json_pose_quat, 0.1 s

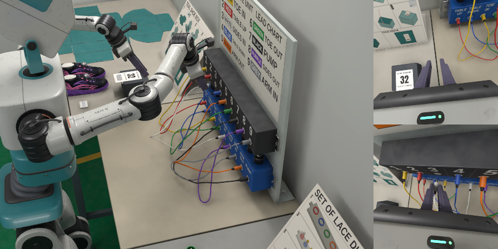R 633 106 1075, 38 31 -87, -3 -94 -35, 12. L 463 361 1021, 50 -1 -86, -2 -100 0, 26. Base. Camera 144 -1413 2047, 22 78 -58, 96 -28 -2
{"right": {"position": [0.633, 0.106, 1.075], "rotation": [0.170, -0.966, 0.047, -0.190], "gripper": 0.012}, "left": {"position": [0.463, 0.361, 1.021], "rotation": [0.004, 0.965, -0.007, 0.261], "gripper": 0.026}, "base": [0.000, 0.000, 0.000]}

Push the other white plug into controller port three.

{"right": {"position": [0.638, 0.105, 1.076], "gripper": 0.000}}
